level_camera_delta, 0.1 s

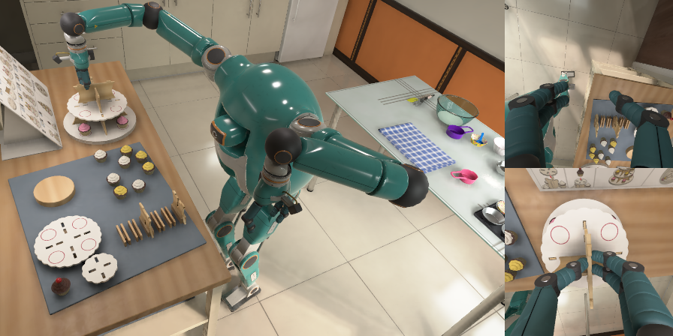R -504 795 1191, -2 100 9, -47 -9 88, 1, tips 0 -8 145, 12 10 146, -12 9 147. L 123 693 551, 0 100 -1, -81 -1 -59, 60, tips 0 39 145, 12 -38 146, -12 -37 146. Base. Camera 981, 9 69 72, 99 -13 0

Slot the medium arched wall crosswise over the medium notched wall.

R500508500500500500499t500515493i500488495m500488495 L500500500500500500501t500500500i500499500m500500500 B500500500
